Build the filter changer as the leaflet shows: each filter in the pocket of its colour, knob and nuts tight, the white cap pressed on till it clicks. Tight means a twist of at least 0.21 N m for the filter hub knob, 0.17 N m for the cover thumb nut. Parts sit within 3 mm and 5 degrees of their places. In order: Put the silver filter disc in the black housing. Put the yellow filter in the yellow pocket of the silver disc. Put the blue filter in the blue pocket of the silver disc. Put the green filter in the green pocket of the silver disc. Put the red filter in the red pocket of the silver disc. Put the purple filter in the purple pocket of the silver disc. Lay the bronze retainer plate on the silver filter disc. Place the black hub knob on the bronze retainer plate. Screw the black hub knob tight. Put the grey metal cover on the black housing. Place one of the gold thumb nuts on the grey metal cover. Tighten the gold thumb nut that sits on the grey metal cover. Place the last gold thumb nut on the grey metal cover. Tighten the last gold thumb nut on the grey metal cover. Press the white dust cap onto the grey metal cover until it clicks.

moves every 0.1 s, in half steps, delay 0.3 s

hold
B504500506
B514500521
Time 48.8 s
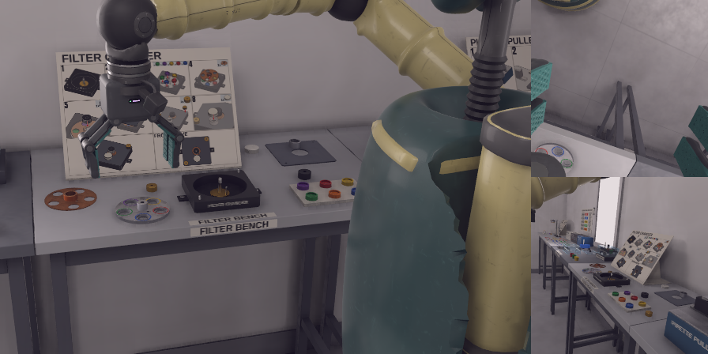C525 R452619507499600499408499460112e542561588

R497502500 B525501537
B530501544
B527501540
B518501527
hold
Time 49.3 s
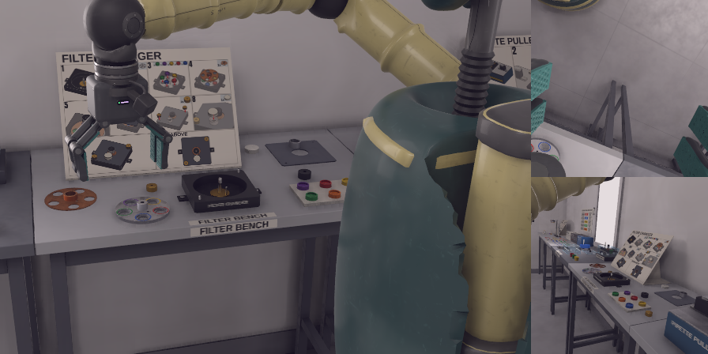C525 R443619502499600499413499450112e527561592

R503498500
hold
hold
hold
hold
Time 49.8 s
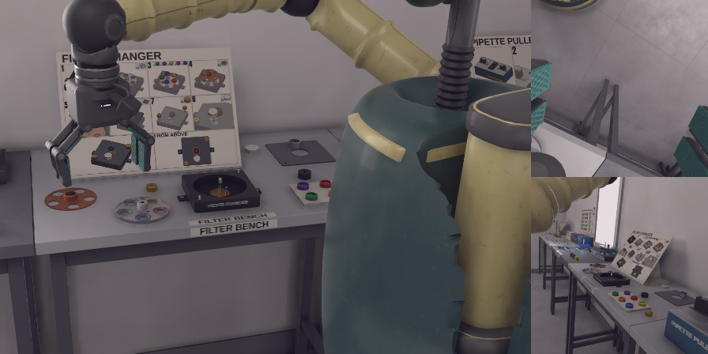C525 R442618500499600499415499447112e520561594

hold
hold
R499508516500500500460
R500514533500500500460
R500522551500498500460
R500528562500498500460
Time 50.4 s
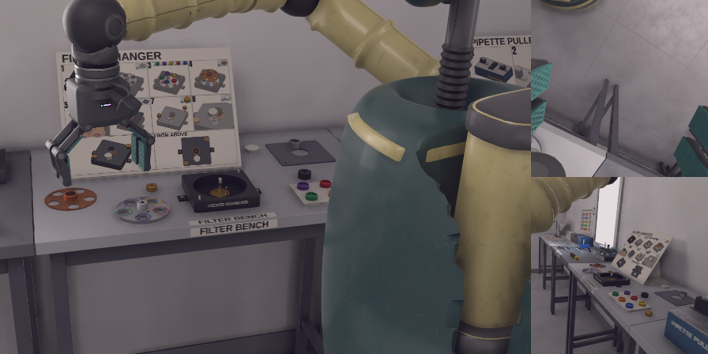C525 R442619502499600499415499447110e520561594

R501536576500498500471
R500540589
R500540592500498500500
R500542592
R500542589501498499500
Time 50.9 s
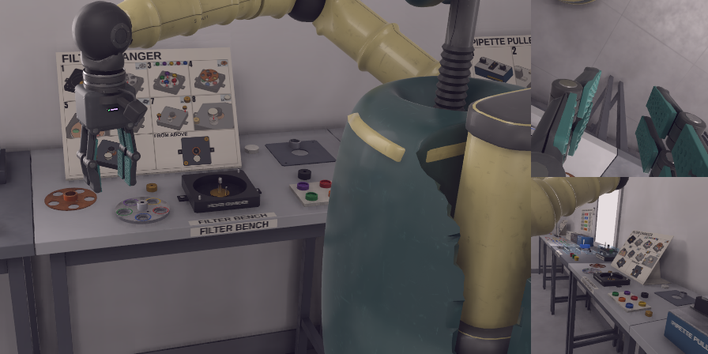C525 R442628520499600499416499446040e526568607

R499542594501498499500
R499540594
R500542592500498500500
R500542592
R499542591501498499500
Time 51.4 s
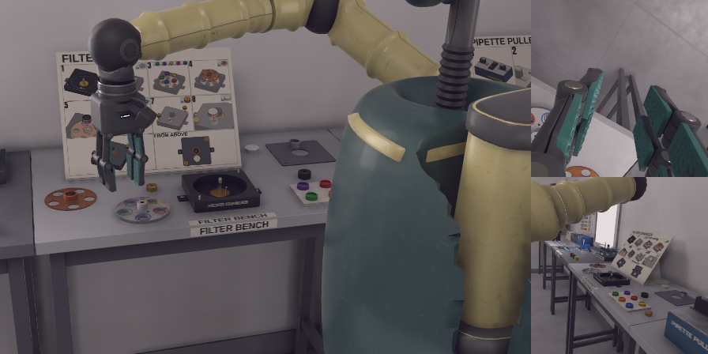C525 R441639546500600499417499445040e536577621

R499542591503498500500
R499542591501496501500
R499540591
R500540589500498500500
R499534575
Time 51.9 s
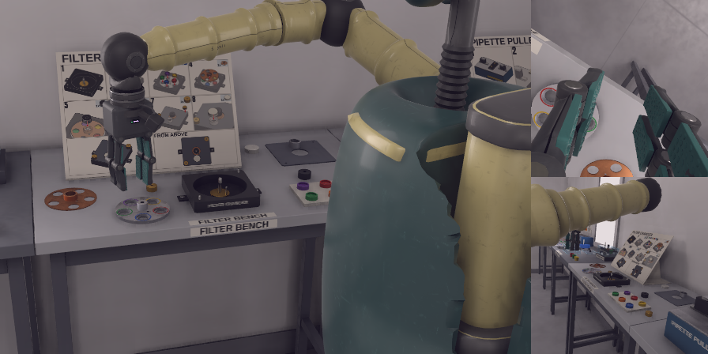C525 R441651571500600500418499443040e545585632

R499530564
R501522547
R502514534501498499500
R499506518
hold
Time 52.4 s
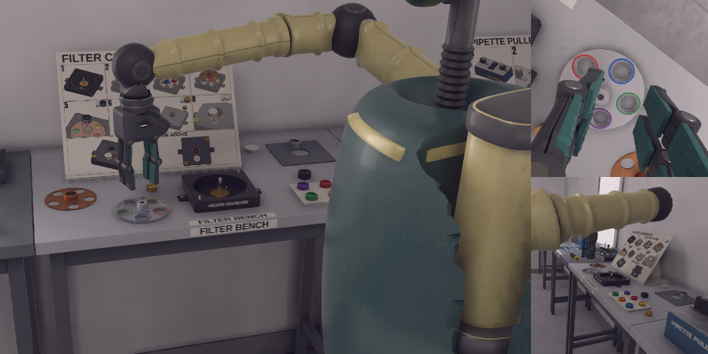C525 R441659589500600499419499442040e552592638

hold
hold
R501514501501500501500
R499530504
R497540506
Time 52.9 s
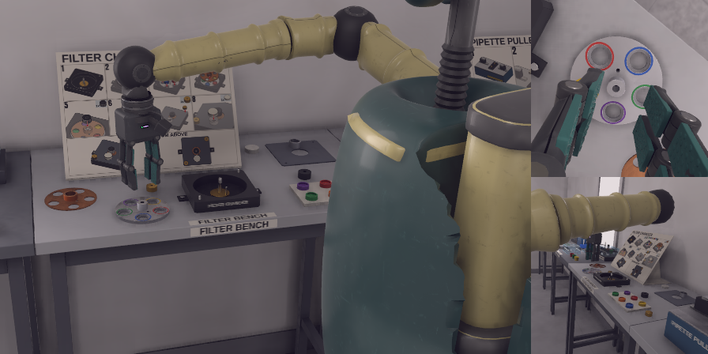C525 R441661593500600500419500441040e552593638

R499544504500500503500
R500542503
R501536501
R500528500
R499520499
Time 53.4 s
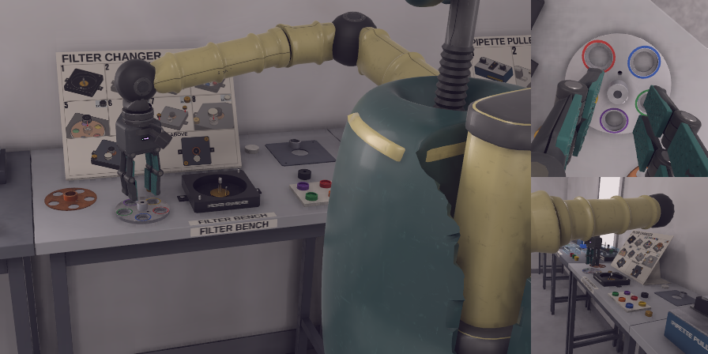C525 R440670594499600500419499441040e552598639

hold
R501502499
R500500500500500500470
R500500500
hold
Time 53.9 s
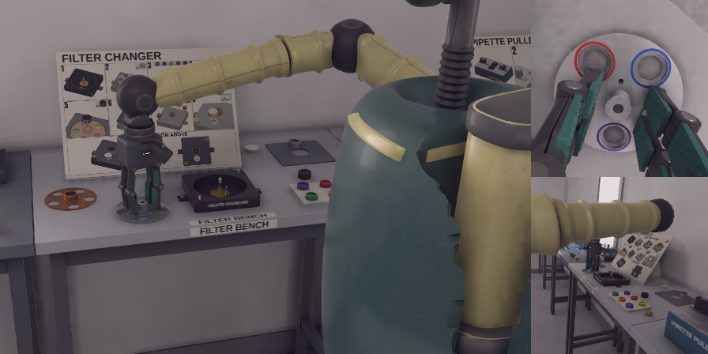C525 R440676594499600500419499441040e552600639

hold
hold
hold
R500484500
R501466501
R507448504
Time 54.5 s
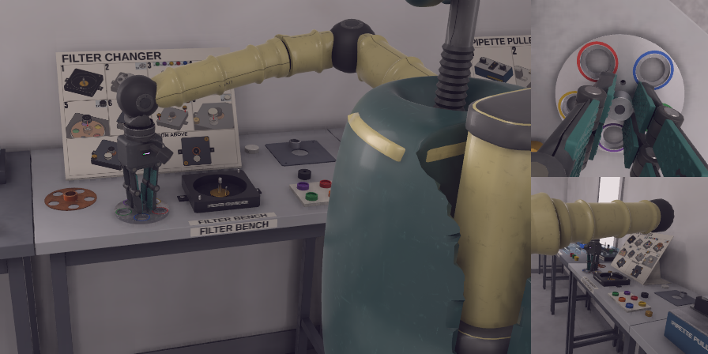C525 R440676594499600500419499441019e551600639

R517440508500496500500
R544450523500494500500
R570468539500492500500e575490533
R584486547499490499500
R590496549500490497500
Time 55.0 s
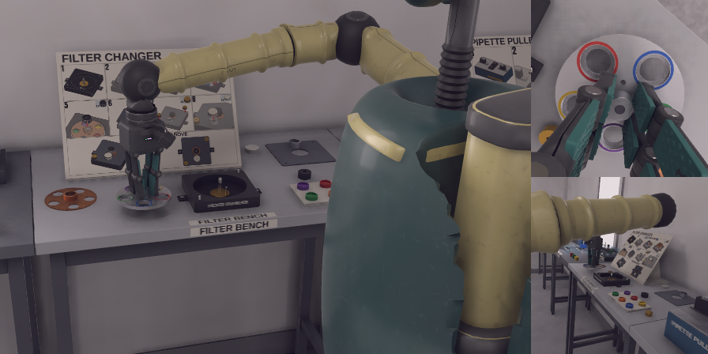C525 R445664597498600501421499439019e558593641

R589502548500492497500
R586502548500492500500
R577502543500492500500
R565500535500492497500
R549500526500494497500e552510512
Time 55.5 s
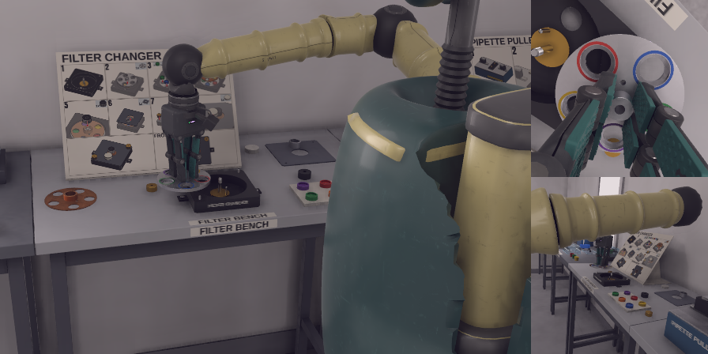C525 R466662608498600501426499433019e583593650

R534500520e536510508
R518502510
hold
hold
hold
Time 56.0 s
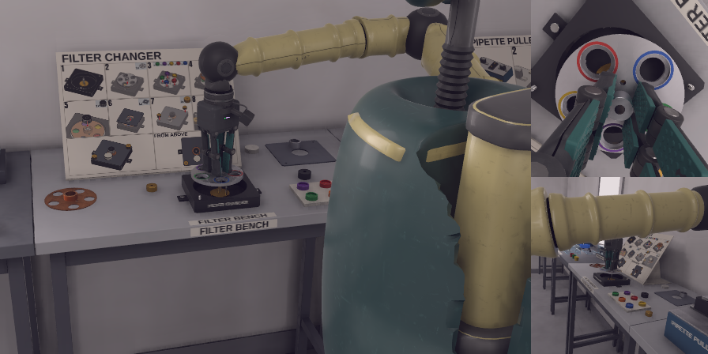C525 R481663617499600500429499430019e596595653

hold
R500500500
R501504501
R500506503
R500506503
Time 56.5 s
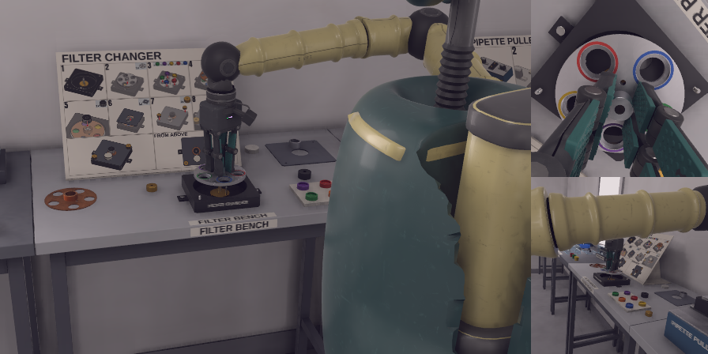C525 R481663617499600501429500430019e596595653

R500508500
R500508500
R500510500
R499510499
R499510499
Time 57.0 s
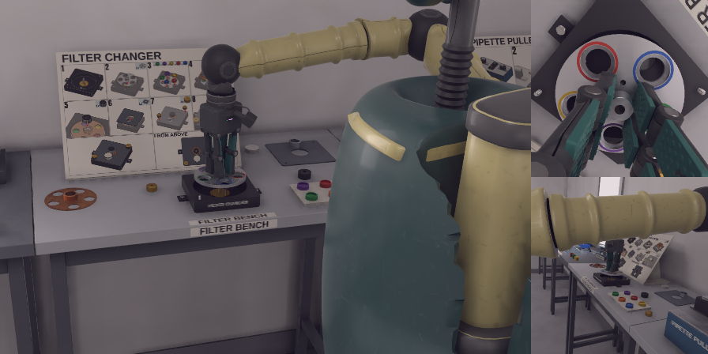C525 R481665617499600501429500430019e596596653

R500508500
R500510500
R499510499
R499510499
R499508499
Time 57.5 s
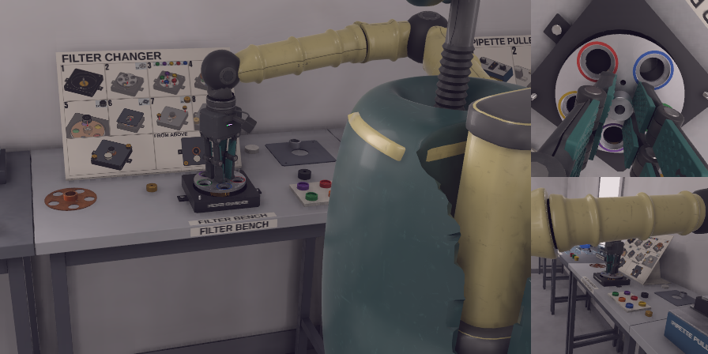C525 R481668617499600501429500430019e596597653

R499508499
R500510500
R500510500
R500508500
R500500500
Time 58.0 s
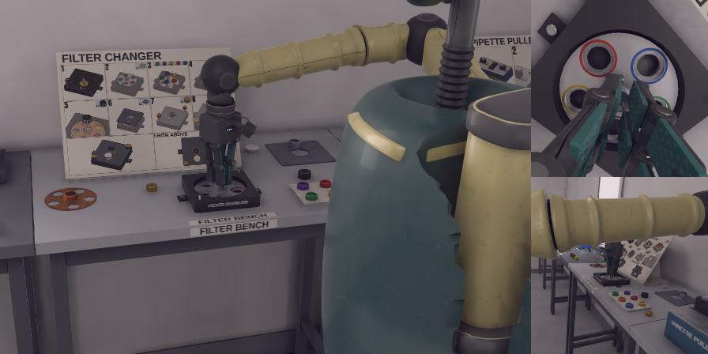C525 R481671617499600501429500430010e595598654

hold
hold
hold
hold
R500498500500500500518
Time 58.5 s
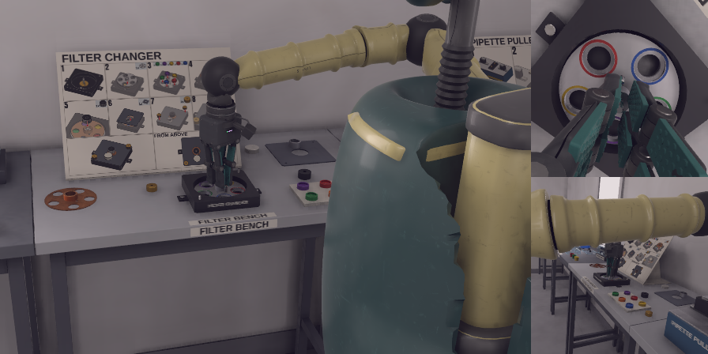C525 R481671617499600501429500430010e595598654

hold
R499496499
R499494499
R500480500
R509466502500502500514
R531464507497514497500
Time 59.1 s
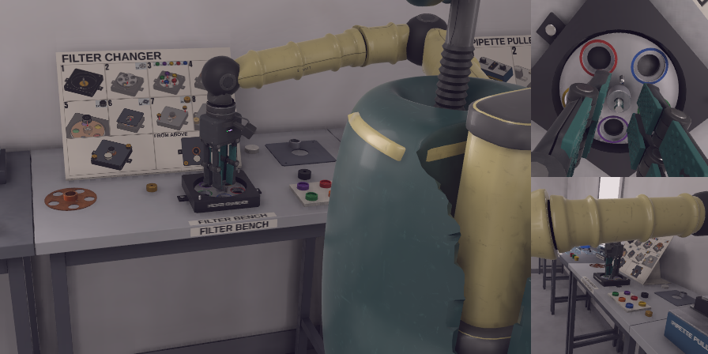C525 R481670617499600501429500430028e595598653

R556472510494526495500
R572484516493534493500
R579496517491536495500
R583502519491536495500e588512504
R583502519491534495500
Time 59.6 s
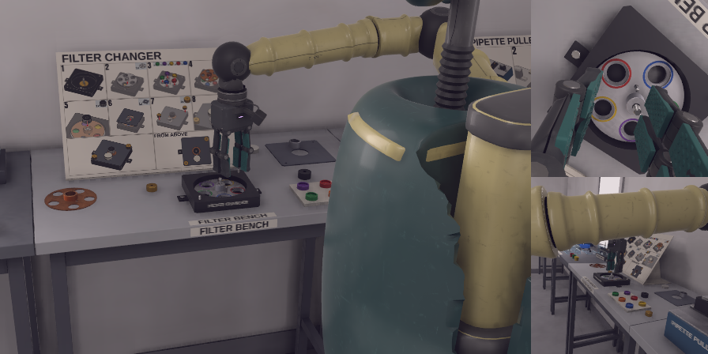C525 R493662620502600496416499446042e606594654

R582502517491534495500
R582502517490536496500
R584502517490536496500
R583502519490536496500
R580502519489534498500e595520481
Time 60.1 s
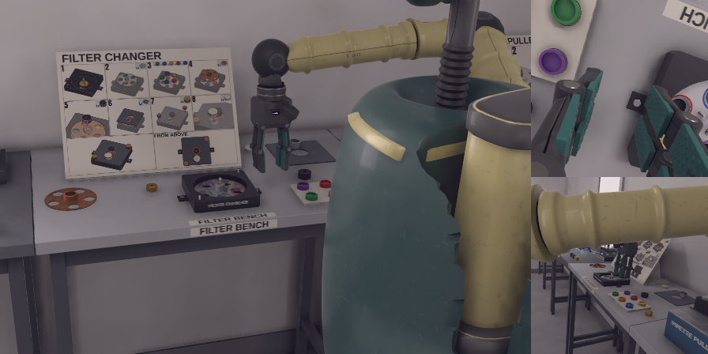C525 R516663625502599487403499476042e631596653

R579502517489534498500e598524478
R582502517490536499500e596520471
R579500517490536499500e597520467
R574500516492532500500
R567502515492530500500
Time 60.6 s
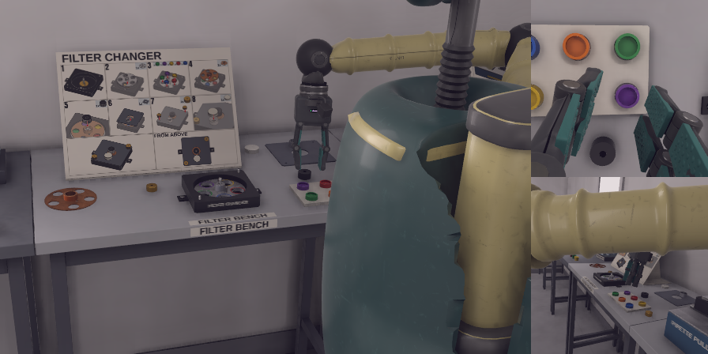C525 R536664630497598478400499507042e658601647

R554502511493524502500
R539500508494516500500
R520500505499508499500
hold
hold
